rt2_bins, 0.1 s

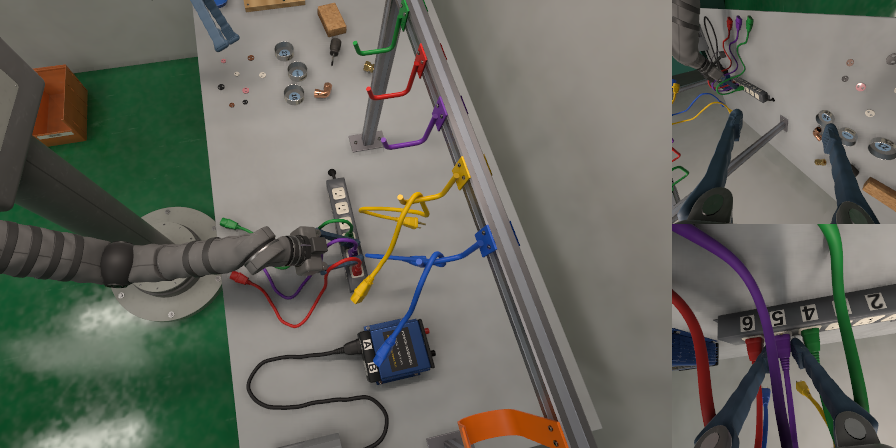R 771 -220 65, 80 12 -58, -14 99 0, 21. L 489 265 232, 44 -55 -71, 1 79 -61, 124. Camera 685 -451 910, 5 34 -94, 100 -6 3

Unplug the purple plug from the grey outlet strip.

0 124 128 129 129 124 128 254 128 128 128 128 128 128 0
